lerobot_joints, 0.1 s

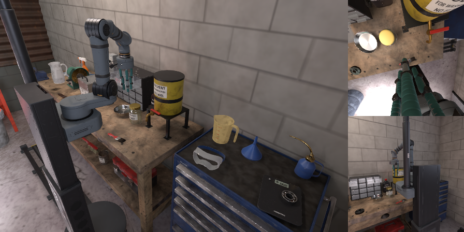R joints 12 -39 -5 123 -20 73 -23, 420 74 331, 0 0 -100, 51 -86 0, 35. Torso joints 919. Base. Camera -248 -951 841, 64 58 -51, 69 -72 4
{"j1.pos": 11.8, "j2.pos": -39.2, "j3.pos": -5.2, "j4.pos": 123.4, "j5.pos": -20.4, "j6.pos": 72.7, "j7.pos": -23.2, "grip.pos": 28, "t1.pos": 919.1, "forward.pos": 0.0, "left.pos": 0.0, "turn_left.pos": 0.0}

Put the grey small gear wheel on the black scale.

{"j1.pos": 12.0, "j2.pos": -39.2, "j3.pos": -5.3, "j4.pos": 123.5, "j5.pos": -20.3, "j6.pos": 72.7, "j7.pos": -23.4, "grip.pos": 28, "t1.pos": 919.1, "forward.pos": 0.1, "left.pos": 57.6, "turn_left.pos": -0.1}
